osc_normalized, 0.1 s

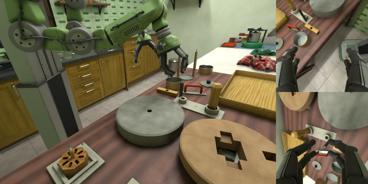R 601 -153 167, 37 -18 -91, -83 38 -41, 32, tips 18 -24 147, 18 24 147, -18 24 147, -18 -24 147. L 478 136 159, 14 -54 -83, -99 -1 -16, 126, tips 18 74 147, 18 -74 147, -18 -74 147, -18 74 147. Base. Camera 463 -733 366, -6 89 -45, 100 4 -5

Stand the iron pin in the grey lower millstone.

[0.057, 0.021, -0.019, -0.137, 0.050, 0.249, 0.48, 0.000, 0.000, 0.000, 0.000, 0.000, 0.000, 0.000, 0.000, 0.000, 0.000, 0.000, 0.000, 0.000, 0.000, 0.000, 0.000, 0.000, 0.000, -1.00, 0.000, 0.000, 0.000, 0.000, 0.000, 0.000, 0.000, 0.000, 0.000, 0.000, 0.000, 0.000, 0.000, 0.000, 0.000]
